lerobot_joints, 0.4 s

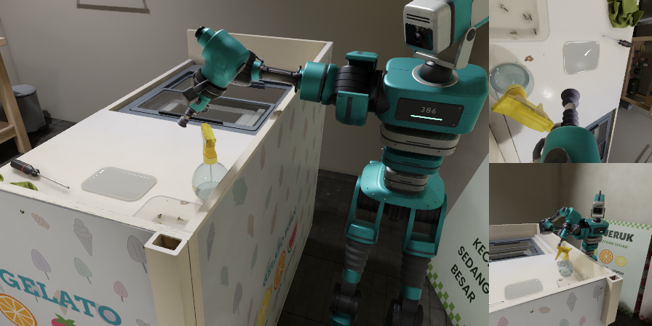R joints 150 84 -106 97 -120 111 -17, 356 -507 196, 17 -56 -81, 21 -79 58, 40. Torso joints 466. Camera 1030 -103 566, -80 -30 -52, -36 93 0
{"j1.pos": 149.7, "j2.pos": 83.8, "j3.pos": -105.5, "j4.pos": 96.8, "j5.pos": -120.0, "j6.pos": 111.1, "j7.pos": -17.5, "grip.pos": 100, "t1.pos": 465.5}

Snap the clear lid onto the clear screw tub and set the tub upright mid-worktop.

{"j1.pos": 144.1, "j2.pos": 88.4, "j3.pos": -106.8, "j4.pos": 86.1, "j5.pos": -127.2, "j6.pos": 100.4, "j7.pos": -38.5, "grip.pos": 100, "t1.pos": 465.5}
